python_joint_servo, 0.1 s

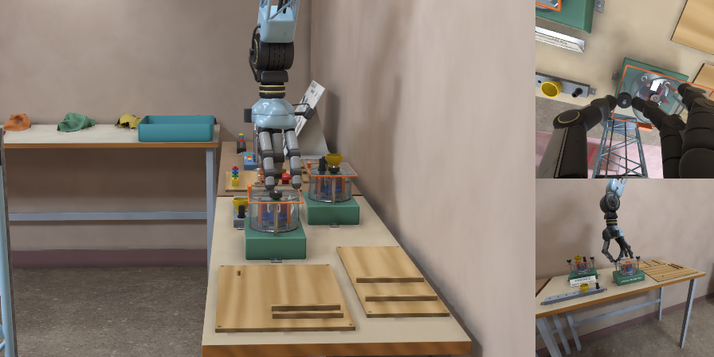R joints 29 74 27 116 75 -28 -1, 549 -29 148, -1 -1 -100, -6 -100 1, 23, tips 0 -25 176, 30 95 176, 0 21 179, -30 95 176. Torso joints 908. Camera 5 -1648 484, 31 93 -20, 95 -31 0
arm.servo_j([0.511, 1.292, 0.475, 2.022, 1.302, -0.488, -0.011])
arm.gripper.move(0.023)
arm.move_thumb(0.000, -0.025, 0.176)
arm.move_index(0.030, 0.095, 0.176)
arm.move_middle(0.000, 0.021, 0.179)
arm.move_ring(-0.030, 0.095, 0.176)
torso.move(0.908)

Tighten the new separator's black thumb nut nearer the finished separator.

arm.servo_j([0.475, 1.267, 0.434, 2.027, 1.300, -0.435, -0.175])
arm.move_thumb(0.000, -0.025, 0.175)
arm.move_index(0.030, 0.094, 0.176)
arm.move_middle(0.000, 0.020, 0.178)
arm.move_ring(-0.030, 0.096, 0.176)
torso.move(0.907)
